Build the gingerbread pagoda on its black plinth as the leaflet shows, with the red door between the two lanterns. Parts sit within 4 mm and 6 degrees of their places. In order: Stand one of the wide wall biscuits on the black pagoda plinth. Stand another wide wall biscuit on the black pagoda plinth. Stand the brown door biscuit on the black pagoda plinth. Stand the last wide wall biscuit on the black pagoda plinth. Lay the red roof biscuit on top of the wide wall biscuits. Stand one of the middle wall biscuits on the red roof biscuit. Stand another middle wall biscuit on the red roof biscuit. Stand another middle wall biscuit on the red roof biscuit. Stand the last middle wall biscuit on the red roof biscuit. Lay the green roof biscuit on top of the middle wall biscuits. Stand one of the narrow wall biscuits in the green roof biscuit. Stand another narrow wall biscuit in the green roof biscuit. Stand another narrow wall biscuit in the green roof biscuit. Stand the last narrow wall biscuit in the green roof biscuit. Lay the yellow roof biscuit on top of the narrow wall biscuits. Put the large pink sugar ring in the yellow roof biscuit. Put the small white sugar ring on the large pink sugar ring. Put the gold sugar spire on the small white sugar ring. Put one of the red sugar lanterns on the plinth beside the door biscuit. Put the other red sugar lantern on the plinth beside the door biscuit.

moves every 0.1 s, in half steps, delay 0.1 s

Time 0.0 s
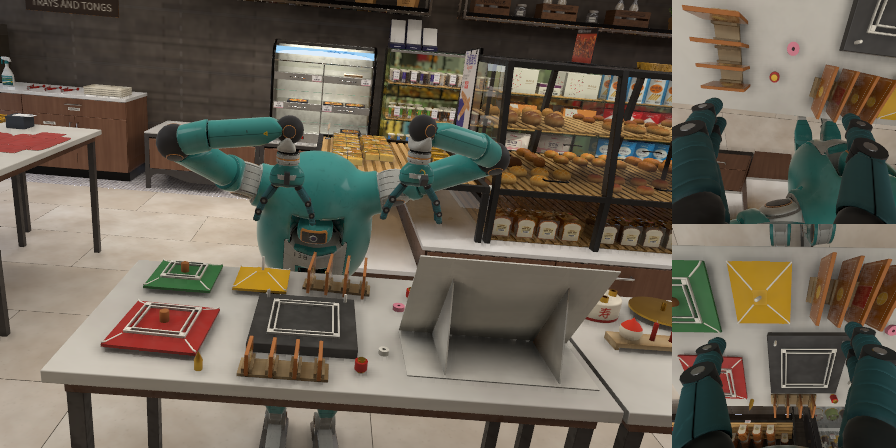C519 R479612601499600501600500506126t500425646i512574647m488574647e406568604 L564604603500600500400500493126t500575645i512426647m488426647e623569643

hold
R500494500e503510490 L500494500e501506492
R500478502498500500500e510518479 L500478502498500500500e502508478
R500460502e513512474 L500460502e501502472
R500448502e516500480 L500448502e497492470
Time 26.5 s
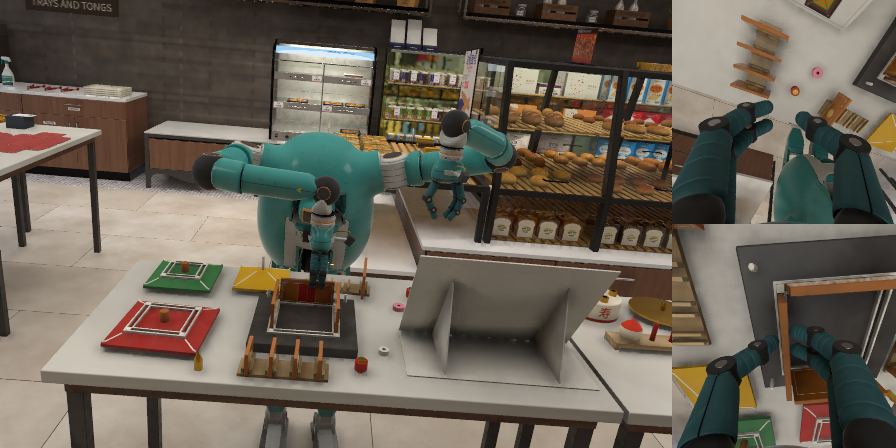C519 R504639569498600495499495400016t500483646i512516647m488517647e432579590 L583599596500600500405499467024t500521645i512480647m488480647e630568648

R533454543502454500500e520476502
R549462563502440500500e534482500
R558466576502434500500e546482501
R561480582502430502500
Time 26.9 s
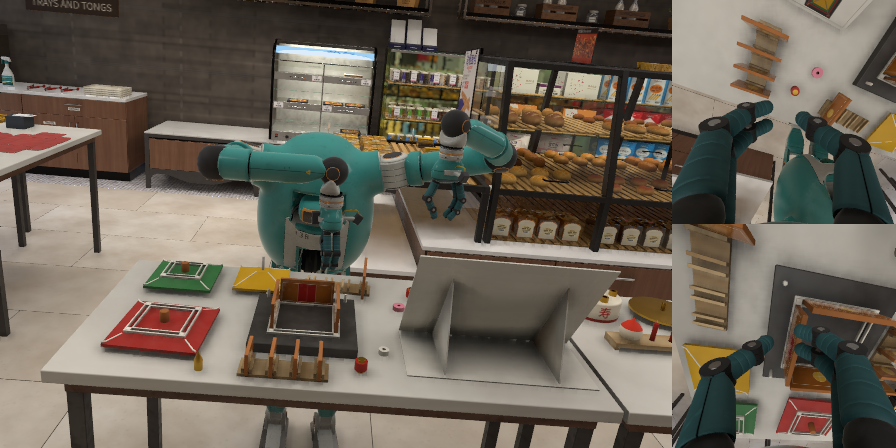C519 R512630580500600496535497406022t500480646i512519647m488519647e439574590 L583599596500600500405499467024t500521645i512480647m488480647e630567648

R561490580502430502500
R558506576504430502500
R558516576502430500500
R559530578502430500500
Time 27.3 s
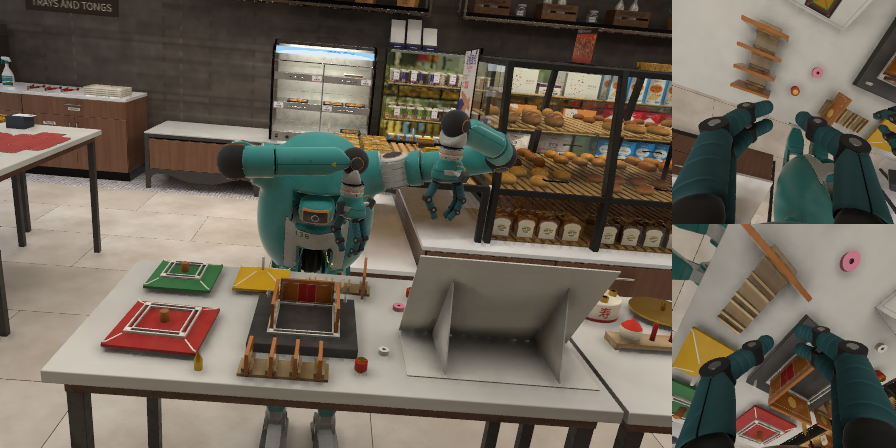C519 R523628595500600498574499432022t500480646i512519647m488519647e449574590 L583599596500600500405500467024t500521645i512480647m488480647e630567648

R556540574502432502500e567520509
R545544560502438502500e557520510
R531538541500446502500
R516524520500468500500
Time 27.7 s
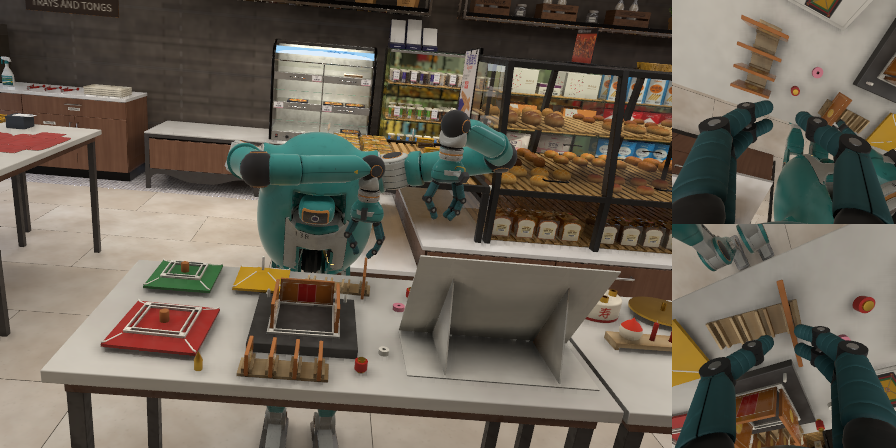C519 R536637612499600500598501482022t500480646i512519647m488519647e465580593 L583599596500600500405499467024t500521645i512480647m488480647e630567648

R505508506502490500500
hold
hold
R500520500t500504500i500495500m500496500
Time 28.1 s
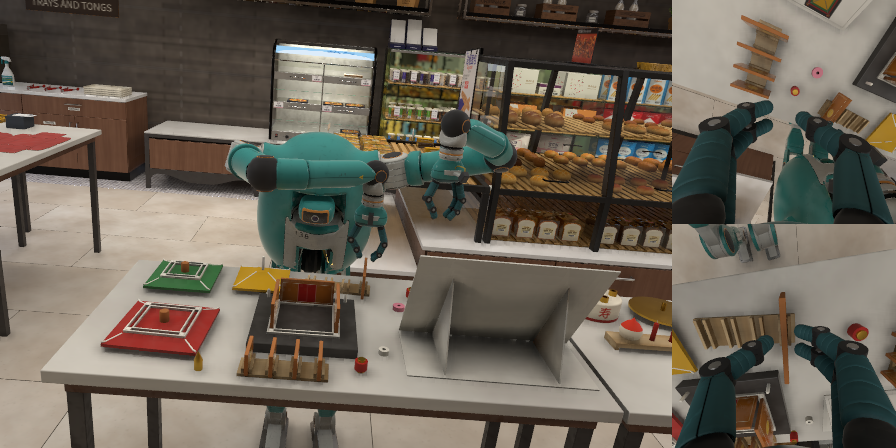C519 R537639613499600500600501491022t500480646i512519647m488519647e466581593 L583599596500600500405499467024t500521645i512480647m488480647e630567648

R500538500t500505500i500494500m500495500
R500538500t500505500m500495500
R500530500t500505500i500494500m500495500
R500524500t500505500i500494500m500495500
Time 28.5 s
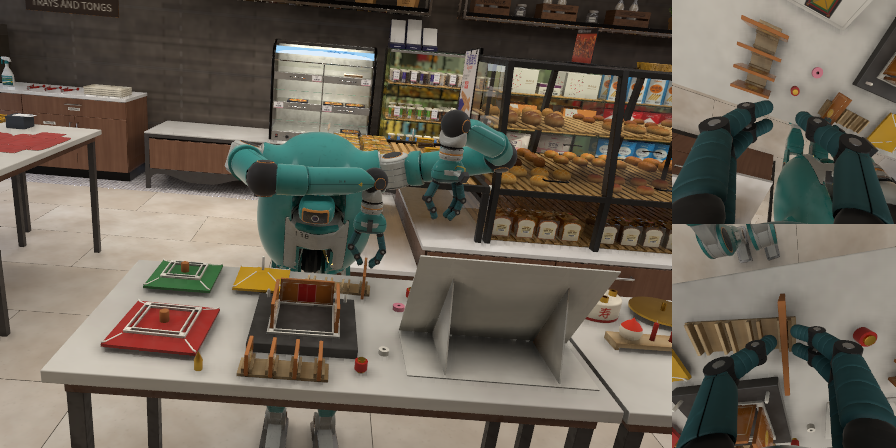C519 R537645613499600500600501491014t500484646i512514647m488515647e466584592 L583599596500600500405499467024t500521645i512480647m488480647e630567648

R500516500t500505500i500494500m500495500
R500508500t500505500i500494500m500495500
R500504500t500500499i500499500m500494500
Rt500504498i500496498m500497499
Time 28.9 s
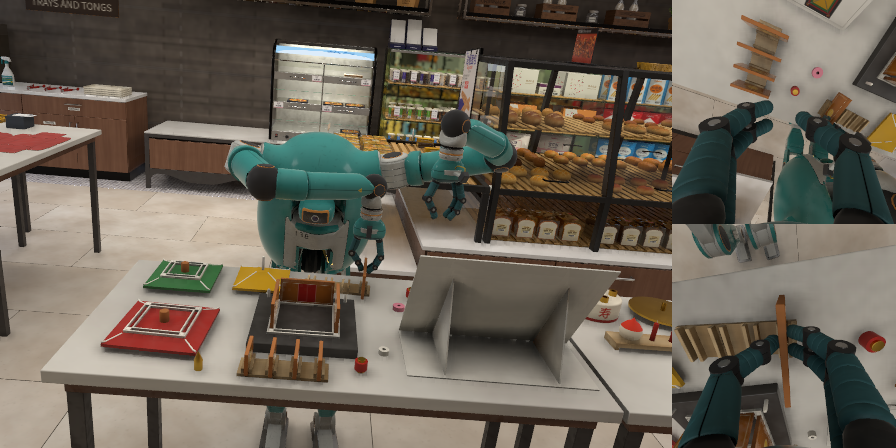C519 R537648613499600500600501491005t500488646i512510648m488510647e466587592 L583599596500600500405499467024t500521645i512480647m488480647e630567648

Rt500509496i500492496m500495497
Rt500514494i500489495m500492496
Rt500514494m500491496
R500494500m500491496
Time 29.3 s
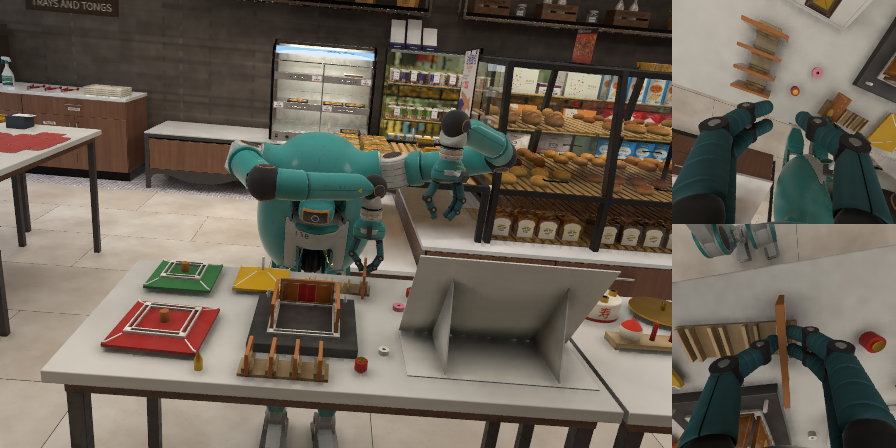C519 R537649613499600500600501491003t500489645i512509647m488510647e466587592 L583599596500600500405499467024t500521645i512480647m488480647e630567648

R500484500
R500464500
R498452500
R500464500
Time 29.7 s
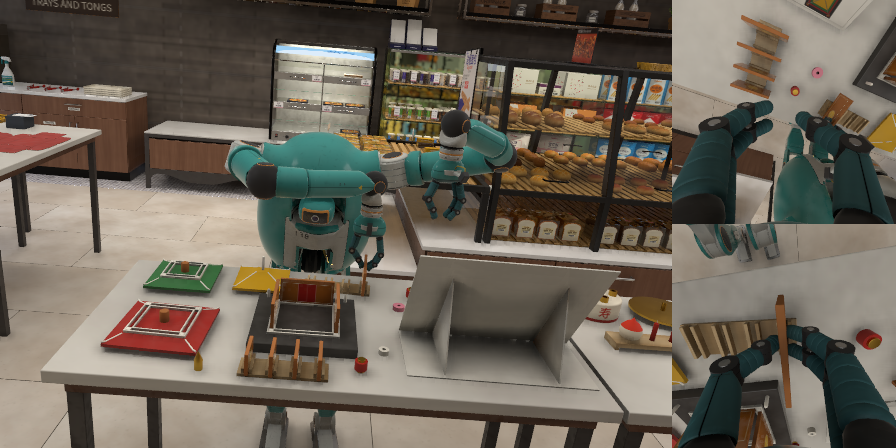C519 R537643613499600500600501491003t500489645i512509647m488510647e465583592 L583599596500600500405499467024t500521645i512480647m488480647e630567648

hold
hold
R500500500
R500496496
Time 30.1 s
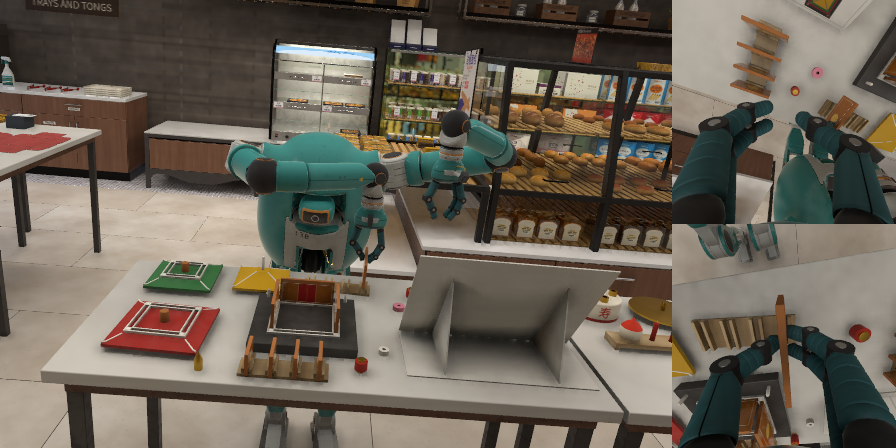C519 R537640613499600500600501491003t500489645i512509647m488510647e466582593 L583599596500600500405499467024t500521645i512480647m488480647e630567648

R495480474
R490464447
R485456415500496498500e471476495
R481454393500490498500e467476495
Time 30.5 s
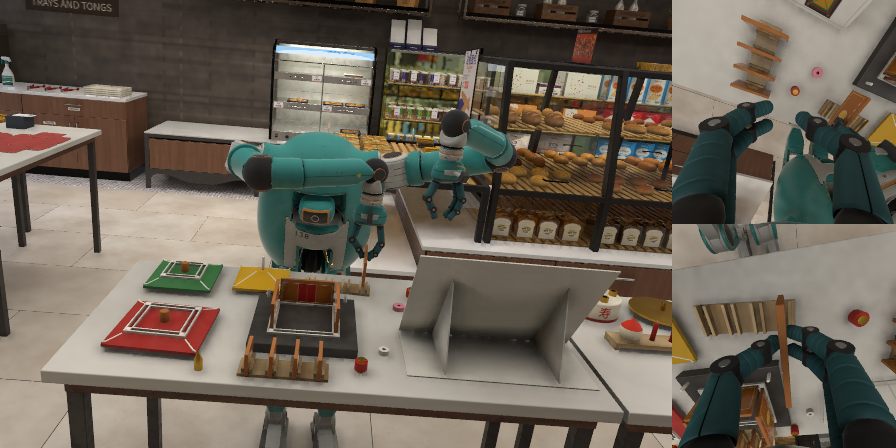C519 R535634602499600500600501492003t500489645i512509647m488510647e461579592 L583599596500600500405499467024t500521645i512480647m488480647e630567648

R477454384500476500500
R473458382500458500500
R467464383500446500500
R460468386500440500500
